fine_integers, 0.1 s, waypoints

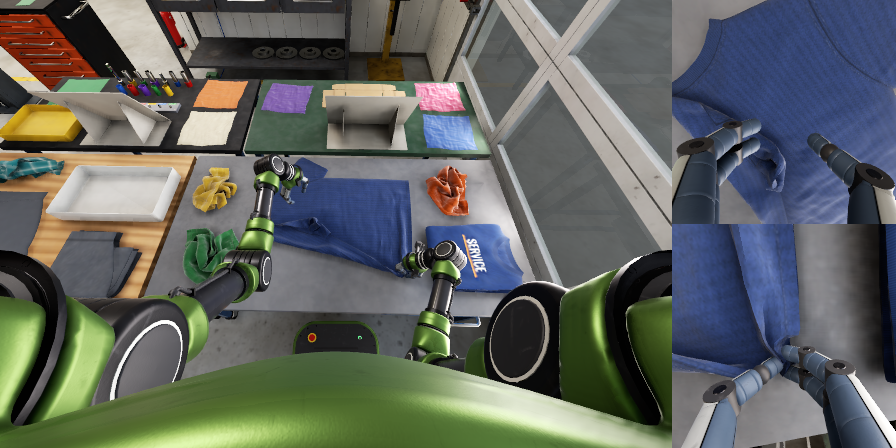R 359 -276 821, 0 0 -100, -20 -98 0, 0, tips 0 -9 144, 12 5 146, -12 4 146. L 663 162 913, 0 0 -100, 69 -73 0, 51, tips 0 34 145, 12 -33 147, -12 -33 147. Base. Head 0 62. Camera 98 0 1723, 47 0 -88, 0 -100 0
35908,-27601,82106,31240,-3117,24,0,0,-907,14393,1152,512,14563,-1152,429,14586,66256,16239,91302,29147,11629,46,5056,0,3448,14521,1151,-3301,14656,-1151,-3334,14674,0,0,0,-5,10825

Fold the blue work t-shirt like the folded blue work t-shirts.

35899,-27818,82096,31220,-3132,-104,0,0,-1607,14393,1152,1612,14563,-1152,1629,14586,66264,16223,91303,29231,11508,-78,5043,0,3542,14522,1151,-3381,14630,-1152,-3459,14651,-38,-10,5,22,10828
